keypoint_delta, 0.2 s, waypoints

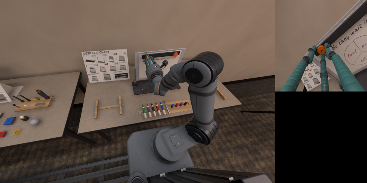R 76 400 618, -17 0 99, 98 5 17, 38. Base. Camera 734, 0 79 61, 100 0 0

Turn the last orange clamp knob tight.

R501501500536501506462497494 B500501500
